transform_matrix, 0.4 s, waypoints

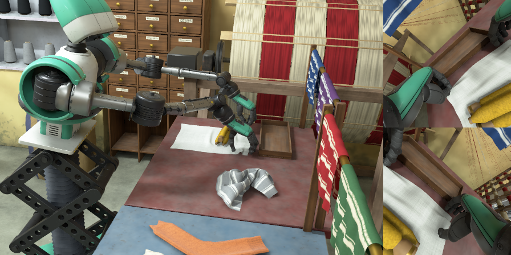R 653 120 816, 5 0 -100, 100 1 5, 50, tips 15 14 124, 21 79 125, 4 79 125, -13 80 122, -27 82 110. L 670 325 836, 4 0 -100, -98 20 -4, 0, tips 14 -50 120, 21 -56 125, 5 -54 123, -13 -52 122, -28 -54 109. Base. Camera 563 -1357 1513, -7 92 -39, 100 9 3
right matrix: -0.009 0.999 0.047 0.653 1.000 0.009 0.004 0.120 0.004 0.047 -0.999 0.816; gripper: 0.050; thumb: 0.015 0.014 0.124; index: 0.021 0.079 0.125; middle: 0.004 0.079 0.125; ring: -0.013 0.080 0.122; little: -0.027 0.082 0.110
left matrix: -0.197 -0.979 0.042 0.670 -0.980 0.197 -0.003 0.325 -0.005 -0.042 -0.999 0.836; gripper: 0.000; thumb: 0.014 -0.050 0.120; index: 0.021 -0.056 0.125; middle: 0.005 -0.054 0.123; ring: -0.013 -0.052 0.122; little: -0.028 -0.054 0.109
base: 0.000 0.000 0.000

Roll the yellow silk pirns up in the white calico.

right matrix: -0.013 0.999 0.039 0.651 1.000 0.013 0.003 0.120 0.003 0.039 -0.999 0.813; gripper: 0.041; thumb: 0.016 0.023 0.124; index: 0.021 0.074 0.125; middle: 0.004 0.077 0.125; ring: -0.013 0.074 0.122; little: -0.027 0.076 0.110
left matrix: -0.197 -0.979 0.042 0.671 -0.980 0.198 -0.003 0.325 -0.005 -0.041 -0.999 0.836; thumb: 0.017 -0.060 0.115; index: 0.020 -0.046 0.121; middle: 0.004 -0.053 0.123
